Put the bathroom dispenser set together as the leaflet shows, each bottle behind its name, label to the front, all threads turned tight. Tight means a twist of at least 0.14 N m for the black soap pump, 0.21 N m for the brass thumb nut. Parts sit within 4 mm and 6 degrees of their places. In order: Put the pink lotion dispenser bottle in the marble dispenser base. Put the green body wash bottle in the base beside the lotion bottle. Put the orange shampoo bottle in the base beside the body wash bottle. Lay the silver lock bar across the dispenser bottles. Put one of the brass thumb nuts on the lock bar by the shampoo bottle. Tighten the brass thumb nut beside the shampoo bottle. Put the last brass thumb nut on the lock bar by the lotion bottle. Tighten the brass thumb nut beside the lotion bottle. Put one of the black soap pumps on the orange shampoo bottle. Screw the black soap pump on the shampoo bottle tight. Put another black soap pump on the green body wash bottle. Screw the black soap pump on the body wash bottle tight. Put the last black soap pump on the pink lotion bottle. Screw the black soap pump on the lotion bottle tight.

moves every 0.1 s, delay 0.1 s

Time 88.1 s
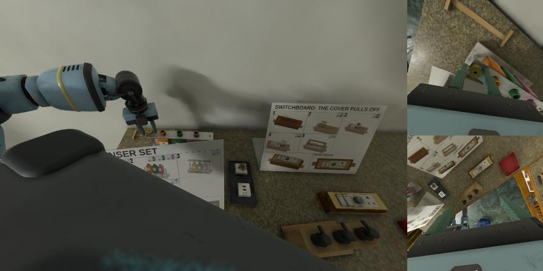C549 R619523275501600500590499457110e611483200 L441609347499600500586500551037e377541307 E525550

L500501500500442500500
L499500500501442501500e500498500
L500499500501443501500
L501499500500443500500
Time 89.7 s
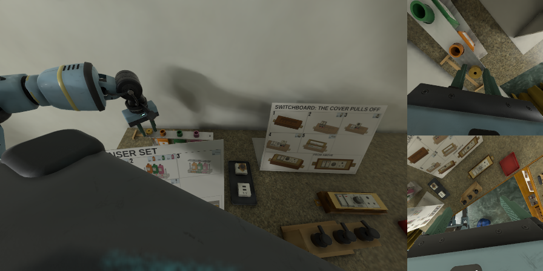C549 R619523275500600500590499457110e611483200 L441609347500600500433500426037e377541307 E525550

L500500500500463500463
L500501500500479500500
hold
hold
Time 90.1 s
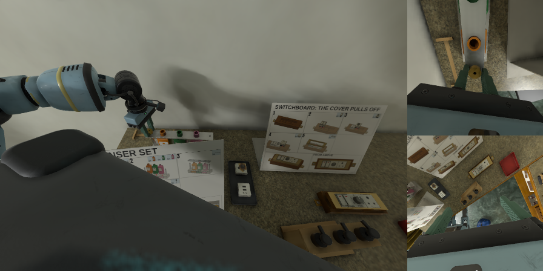C549 R619523275501600500590499457110e611483200 L441609347501600500472500404026e377541306 E525550

hold
hold
L500500500500514500500
L500500500500530500500e501497501
L500501500500544500500
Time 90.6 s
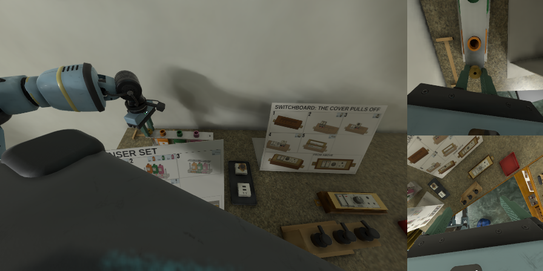C549 R619523275500600500590499457110e611483200 L441609347501600500459500409025e377541306 E525550

L500501500499553499500
L500501500499556499500
L500501500499557499500
L500501500500558499500e500497500
